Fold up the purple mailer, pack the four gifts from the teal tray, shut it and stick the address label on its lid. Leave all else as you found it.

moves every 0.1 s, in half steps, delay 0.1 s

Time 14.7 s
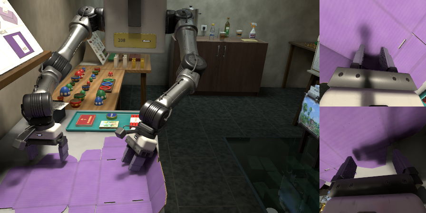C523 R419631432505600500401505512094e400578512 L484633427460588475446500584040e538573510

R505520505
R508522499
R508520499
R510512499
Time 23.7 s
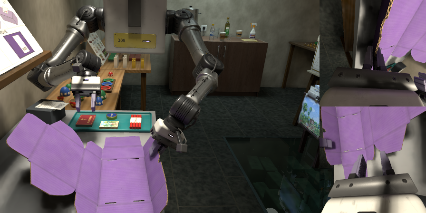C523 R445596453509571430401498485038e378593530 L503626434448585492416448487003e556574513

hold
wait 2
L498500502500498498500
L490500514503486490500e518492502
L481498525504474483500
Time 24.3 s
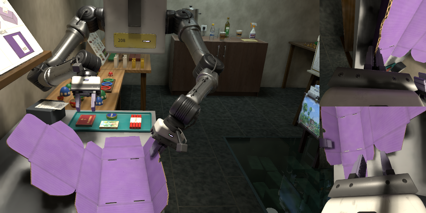C523 R445596453509571430401498485038e378593530 L503626434449585492416448487003e556574513

L476498532504468487500
L476498534503464494500
L476500534501462496500
R500500500 L475500536500462498500
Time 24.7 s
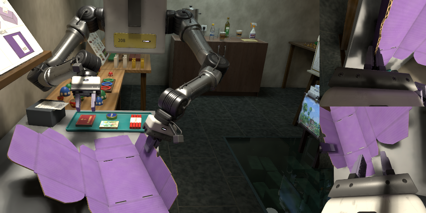C523 R445596453509571430401498485038e378593530 L498626440460590484417457466003e562573514

L473500540500462500500
L471500542500462502500
L470500545500462502500
R500502498502500500462 L470500547500462500500
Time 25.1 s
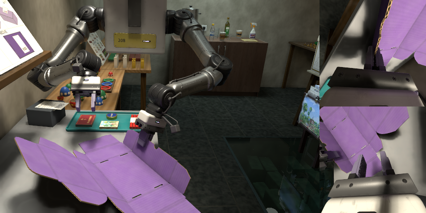C523 R445596453509571430401498485038e378593530 L492626449467590473430457443003e567575517

R494516487503498495500 L469500551500462500500e497514506
R491530477507496489500 L467502555500462500500e493514505
R488538473510496486500 L467502557502462500500
R488538471511496488500 L468502559502462500500
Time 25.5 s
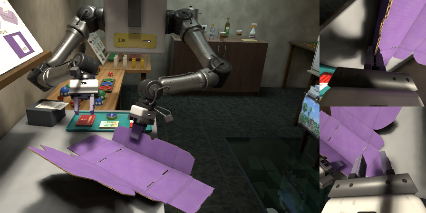C523 R444600450513572432401502484038e378593530 L486626459476590464450457425003e566578519

R488538471511496488500 L468500559500462500500
R488538473508496487500 L468500561500462500500
R488538473508496487500 L469500557500462500500
R488538473511496488500 L469502553502464500500
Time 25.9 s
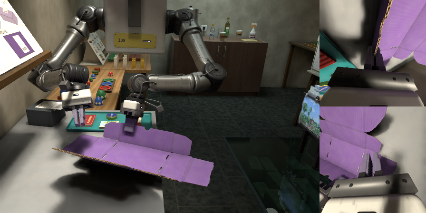C523 R441608444522576438403513481002e378594531 L479626472488590458474457414003e561585521

R488536471511496488500 L472502544502464500500e449552523
R488534471508496487500 L475500536500464500527e446564536
R488536473508494487500 L483502525500478500500e463544527
R490536473510494486500
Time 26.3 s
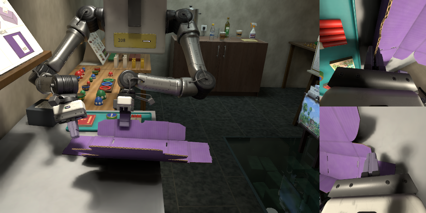C523 R439616438531577445405523480000e379594530 L473626482500590457499457410003e551595525

R494528473512494484500 L504500497500500500500
R494522475514494482500 L504498499
R495514478519492477500 L500482514496500501500e499510510
R496508482523492475500 L498466527490502499500e498518516
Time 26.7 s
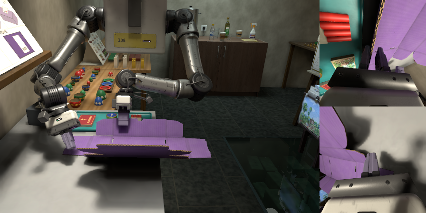C523 R437623432543578454410536478000e383593528 L472625483501590457502457410022e549597527

R498502484522490473500 L502460528490506497500e503510508
R500500484524490470500 L509462521491514493510
R502496482524490468500 L519464505492528483500
R502496484522490471500 L529468494496544474500
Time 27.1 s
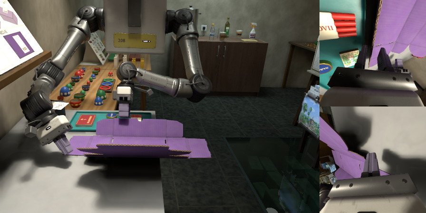C523 R436624429561574471421558480000e389589521 L473618489501587451496451413030e550599528

R501498490514494482500 L540474484502558467500e552442469
L547478477503568461500e560430468
R500502502 L553482475502574457500e563428475
L557486474504576457500e564430483
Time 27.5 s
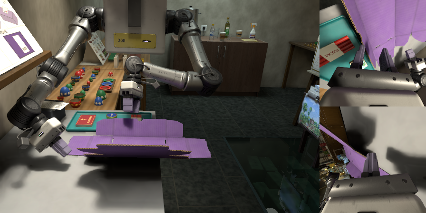C523 R436623426573566481431571483000e395583516 L481612486500586449451456425040e560587522

L565490473504576457500e567432491
L571496474504574457500e566436499
L575500474504574457500e566440507
L571504476504570459500e560444510
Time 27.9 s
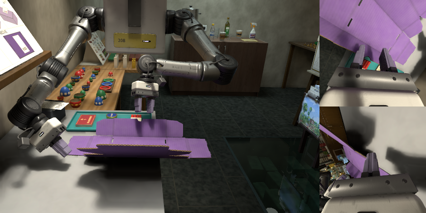C523 R436623426572566481431570484000e395583516 L495610480500587451408481465040e574573520

R500500500 L544502486503544475500
L515500494501516492500
hold
hold
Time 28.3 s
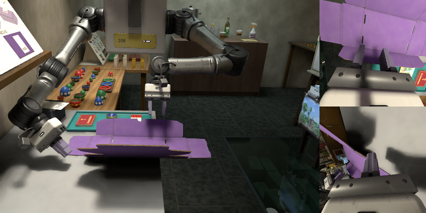C523 R437623426572567481431570484000e395584516 L505610477501588453400500498040e583565521

hold
hold
hold
R502500498
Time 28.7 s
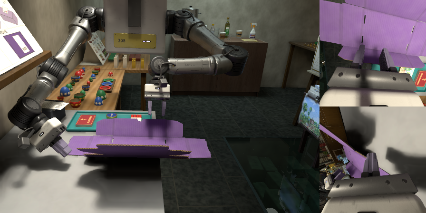C523 R437623426572567481431570484000e395584516 L505610477501588453400500498040e583565521

hold
hold
hold
hold
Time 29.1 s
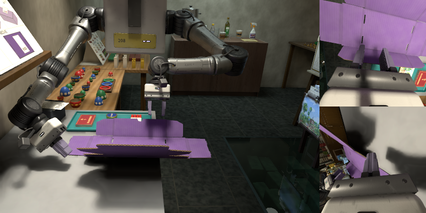C523 R437623426572567481431570484000e396583516 L505610477501588453400500498040e583565521

R496500501 L498500500
R492500501 L494500499500502500500 B500500502
R486500502500502500500 L490500497 B500500505
R480500505500504500500 L485500496500504500500 B500500508
R475500507500504500500 L483500496500504498500 B500500511
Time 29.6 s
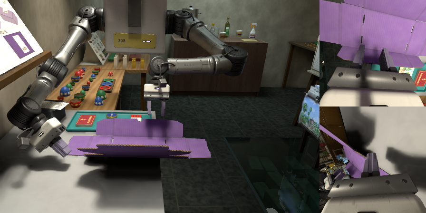C523 R436623426572567481431570484000e395584516 L504610477501588453400500498040e582565521

R467500509500506500500 L477500495500504500500 B500500513
R463498507500506500500 L473500494500506500500 B500500515
R457500508500506500500 L469500494500508500500 B500500517
R453500510500508500500 L467500492500508500500 B500500518
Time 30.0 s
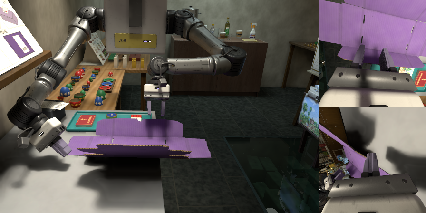C523 R436623426572567481431570484000e393586516 L504610477501588453400500498040e582566523

R449500513500508500500 L465500493500508500500 B500500520
R445502514502508500500e455504522 L460500491500508500500 B500500521
R445500514500508500500 L458500492500508500500 B500500522
R443500512500510500500 L458500490500510500500 B500500523
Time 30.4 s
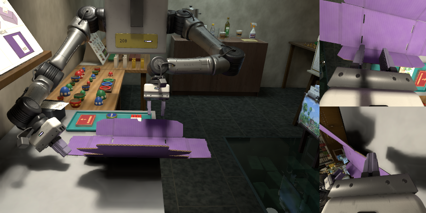C523 R436623426572567481431570484000e389588515 L504610477501588453400500498040e580567526

R441500514500510500500 L458500492500510500500e469496480 B500500524
R441500514500510500500 L458500492500510500500e469494480 B500500523
R443500514500510498500 L456500492500510500500 B500500523
R443500512500508498500 L458500492500508500500 B500500523
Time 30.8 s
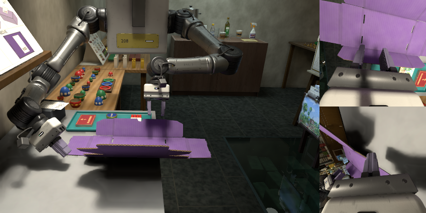C523 R436623426572567481430570484000e386590515 L504610477501588453400500498040e579566529

R445500514500508500500 L463500493500508500500 B500500522
R449500511500508500500 L465500493500508500500 B500500520
R453500510500508500500 L465500493500508500500 B500500519
R457500510500506500500 L467500492500508500500 B500500517
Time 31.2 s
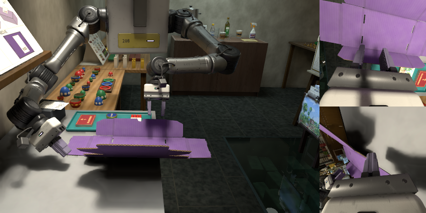C523 R436623426572567481431570484000e383591514 L504610477501588453400500498040e578567533

R463500509500506500500 L473500494500506500500 B500500515
R469500508500506500500 L477498495500506500500 B500500513
R473500506 L481498497 B500500511
R478500505500502500500 L485500496500502500500 B500500509
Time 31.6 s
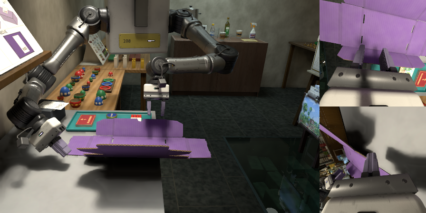C523 R436623426572566481431570484000e381591514 L504610477501588453400500499040e576567535

R486500502500502500500 L490500497500502500500 B500500506
R492500501
L498500500
hold
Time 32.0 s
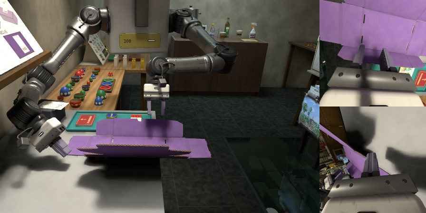C523 R436623426572567481431570484000e381591514 L504610477501588453400500498040e576567536

hold
hold
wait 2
R500502500e504494501 L500502500e498496502
Re506486501 Le499492504
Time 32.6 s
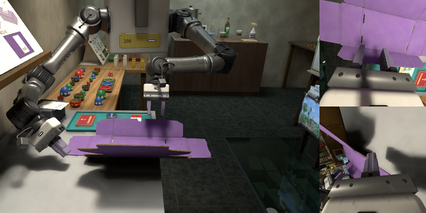C523 R436623426572567481431570484000e381591514 L504610477501588453400500498040e576567536

Re508480501 Le497488505
Re510478503 Le497486505
Re512476502 Le495482505
Re514472502 Le495480507
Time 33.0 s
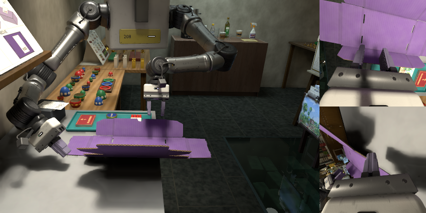C523 R436623426572566481431570484000e382588514 L504610477501588453400500498040e575565537

Re514470500 Le495480507
Re516470500 Le495480507
Re516470500 Le495480507
Re516472498 Le495482507
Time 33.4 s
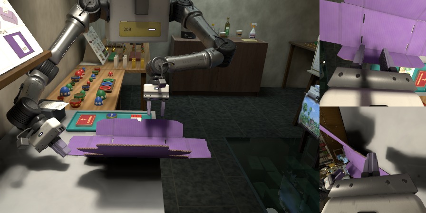C523 R436623426572566481431571484000e386581514 L504610477501588453400500498040e574560538

Re514476498 L500500500e495484505
R500498500e512480498 Le497486505
Re508484499 L500498500
hold
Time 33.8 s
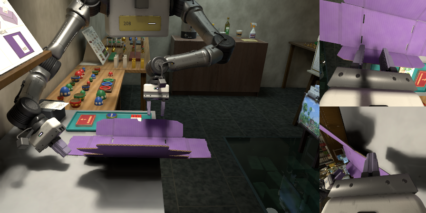C523 R436623426572566481431571484000e389576514 L504610477501588453400500498040e573557539

hold
hold
hold
hold
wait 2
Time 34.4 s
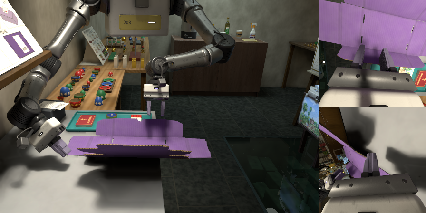C523 R436623426572567481431570484000e389575514 L504610477501588453400500498040e573556540

Re515510504
Re525518509
Re529520508
Re529520506
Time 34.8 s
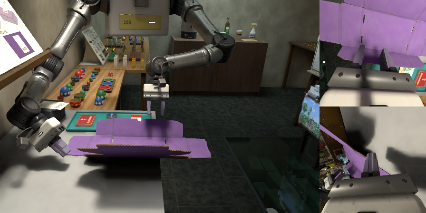C523 R436623426572566481431570484000e392577514 L504610477501588453400500498040e573556540

Re531518506
Re531516504
hold
hold
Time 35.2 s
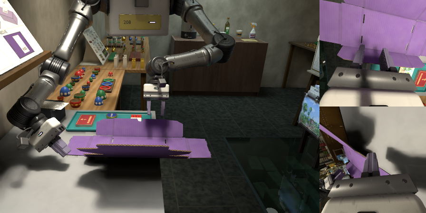C523 R436623426572566481431571484000e398581516 L504610477501588453400500498040e573556540

hold
R504498497 L503528481
R508500499 L505554463
R506500499 L502564457
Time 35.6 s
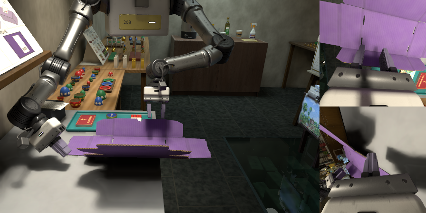C523 R437623426572567481431570484000e399581516 L505614474501589454400501498040e572557540

L499562460
L498558468
R504504499502500500500 L499552480e471516498
R524522497512500500500 L499546490e478514501
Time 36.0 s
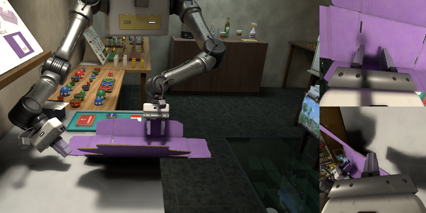C523 R437623426572567481431570484000e399581516 L504627466501589454400500498040e564562539

R544540496522500501500 L499538496e482516504
R554544497526500500500 L502526500e491512505
R549538503524500501500 L502514500e494506503
R529520518512504502500 L502514502e496504503
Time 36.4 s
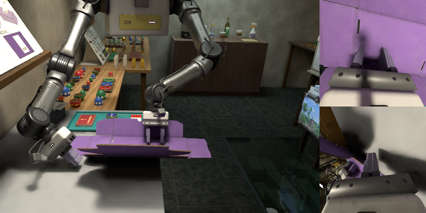C523 R446631425572569492431572495000e408576508 L504633465501588453400500498040e560565539

R509500533501506506500
R498486547493510507500 L502514502504498499500
R503476554487512510500 L502516502510498501500
R512472555486512514500 L502516502514500500500
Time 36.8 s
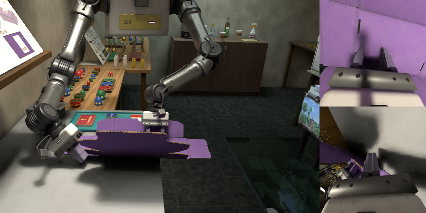C523 R448629431569571487428569499000e406582515 L504633465501590456400500498040e560564539

R523470549486510516500 L502516502514500500500
R536468541485510522500 L500516502514500500500
R545472532484510528500 L500516502512500500500
R550480525484508532500 L502516502512500500500
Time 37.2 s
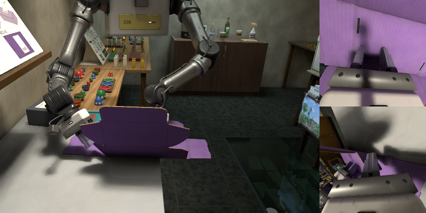C523 R452622440556579474418557498000e399590528 L504634465501594466400500498040e557563537

R553486519487506536500 L502516502514500500500
R556492509491504538500 L502516502514500500500
R557500502495502535500 L502516502512498500500
R554510495496502533500 L502516502512498500500
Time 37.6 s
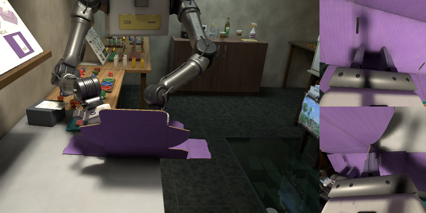C523 R464619442532588465406533498000e404591527 L504634465500597476400500498040e553562536

R551520487496500531500 L500516502512500500500
R544532480498500527500 L501514504508500499500
R534534481501500520500
R516496510502500512500
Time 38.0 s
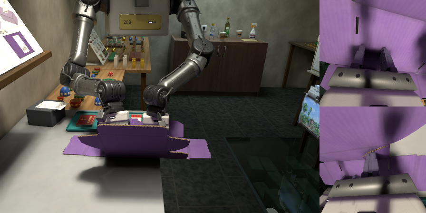C523 R474624438512592463401512498000e416588521 L504634465500599483400500498040e550562535

R498450543
R486434562
R483440567502498498500
R476458572505498495500
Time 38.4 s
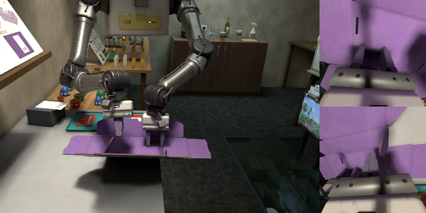C523 R474614447509592463400509498000e416589522 L504634465500599483400500498040e550562535

R465480582509500495500
R454500589511498492500
R446514594513498490500
R443520597513498490500
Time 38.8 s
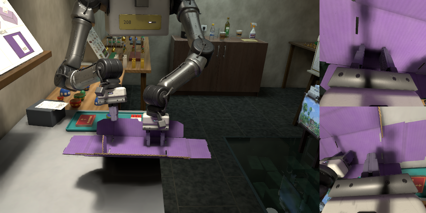C523 R466610465514594468401514498000e406594531 L504634465500599483400500498040e550562535

R443522599513498490500
R445524596513498490500
R448526590513498490500
R457532570511498490500
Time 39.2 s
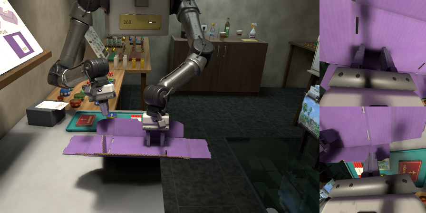C523 R454615485522595477402522498000e391597548 L504634465500599483400500498040e550562535

R468542547509498495500
R485556520506498497500
R496562499
R497544480
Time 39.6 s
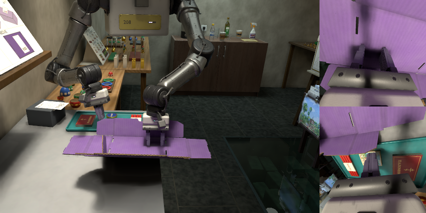C523 R449625493526595482403526498000e383597560 L504634465500599483400500498040e550562535

R493516467
R494490456
R499474452
R511468450
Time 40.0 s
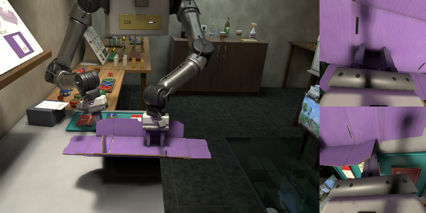C523 R448627485526595482403526498000e385597557 L504634465500599483400500498040e550562535

R526470452
R539474460499500504500
R546478469499500508500
R554484480500500512500
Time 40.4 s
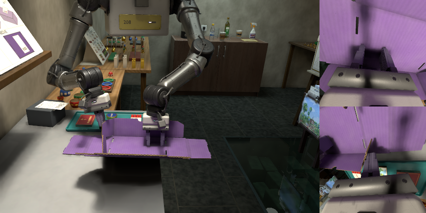C523 R455621475524595482403524498000e391597546 L504634465500599483400500498040e550562535

R557492490498500514500
R559500502498502512500
R558506514499500510500
R552516529499500510500
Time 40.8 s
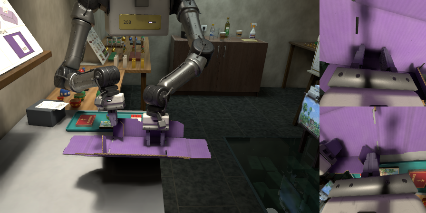C523 R467620474514597481401514498000e403597538 L504634465500599483400500498040e550562535

R541516533499500508500
R519482507501500506500
R503444475500498502540
R492432457500488502540
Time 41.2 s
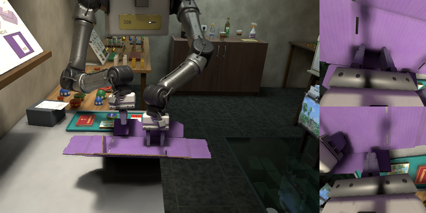C523 R474618476509598481400508498000e410598537 L504634465500599483400500498040e549562535

R488444457501474504540
R484464460499456508540
R481484464500438512540
R477494465500428516540
